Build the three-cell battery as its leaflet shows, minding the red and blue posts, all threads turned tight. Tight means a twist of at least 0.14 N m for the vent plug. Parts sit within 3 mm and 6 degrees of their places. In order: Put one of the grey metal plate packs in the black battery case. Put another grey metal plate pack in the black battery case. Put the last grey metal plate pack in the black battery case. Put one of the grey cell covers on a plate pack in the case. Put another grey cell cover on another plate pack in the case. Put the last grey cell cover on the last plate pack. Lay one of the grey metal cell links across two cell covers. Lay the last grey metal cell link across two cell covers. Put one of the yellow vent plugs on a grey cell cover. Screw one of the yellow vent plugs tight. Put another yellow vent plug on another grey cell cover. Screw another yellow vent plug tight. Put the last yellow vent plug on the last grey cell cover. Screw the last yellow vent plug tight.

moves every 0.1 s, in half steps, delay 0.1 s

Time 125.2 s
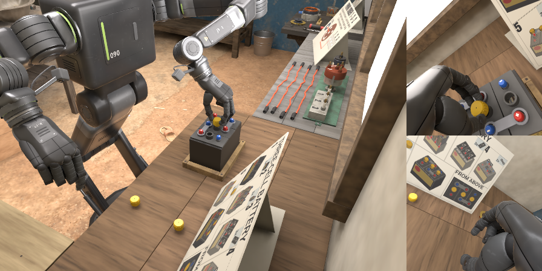C537 R434609358500600500581500442020t515522624i515572626m506544574r490541566l479539559e339580381 L512629443500600501412500547019t515470624i524437625m506437625r491459558l479460552e540557511

L501502502500616500500
L501502502500608500500r500498499l500499499e496478576
L499502503499600503500e489450543
L501502502499582503500
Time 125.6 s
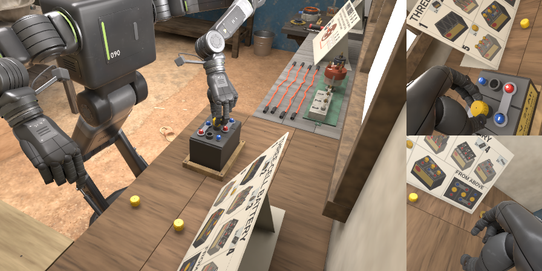C537 R434608358500600500581500442020t515522624i515572626m506544574r490541566l479539559e338580381 L512629444501600501471499596019t516470624i524437625m506437625r490458556l478459551e542553531

L501502502499562503500e486440493
L501502502498548501500
L503502501498546501500e498494494
L503502501500544500500e512542511
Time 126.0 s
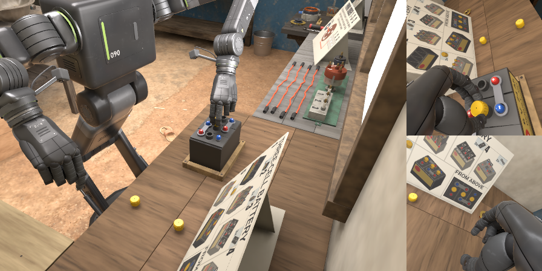C537 R434609358500600500581500441020t515522624i515572626m506544574r490541566l479539559e338580381 L512629444501600500519500598019t515470624i524437625m506437625r490457556l478458551e539541531

L503502501501554502500e519576519
L503502501501564502500
L501502502501572502500
L501502502501582502500
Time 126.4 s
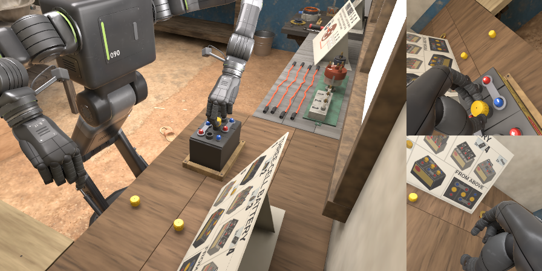C537 R434609358500600500581500442020t515522624i515572626m506544574r490541566l479539559e338580381 L512629444501600500553500585018t516470624i524437625m506437625r490457556l478458551e541553533

L501502502501598502500e506554442
L501502502501612502500
L501502502501618502500e493528400
L501502502503618501500
